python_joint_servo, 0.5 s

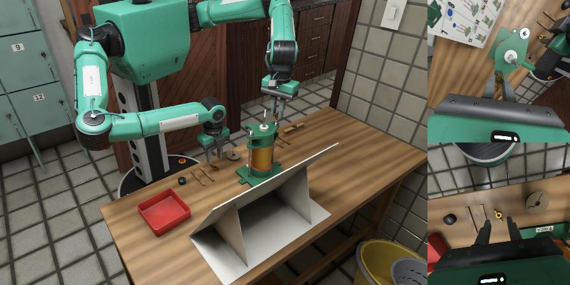R joints 69 32 -88 104 -109 85 -96, 531 -101 59, -1 1 -100, 21 98 1, 36. L joints 104 15 -110 74 -72 78 -29, 686 53 244, 1 -1 -100, -99 -12 -1, 17. Torso joints 630. Base. Camera 1154 -720 768, -57 57 -59, 72 69 -3
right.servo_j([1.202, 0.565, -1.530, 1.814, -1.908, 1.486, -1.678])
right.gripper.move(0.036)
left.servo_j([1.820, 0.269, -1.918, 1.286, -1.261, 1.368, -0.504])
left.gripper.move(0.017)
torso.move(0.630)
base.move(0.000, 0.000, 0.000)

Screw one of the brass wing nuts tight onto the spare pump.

right.servo_j([1.202, 0.565, -1.530, 1.813, -1.907, 1.485, -1.679])
left.servo_j([1.803, 0.267, -1.924, 1.285, -1.274, 1.351, -0.502])
left.gripper.move(0.009)
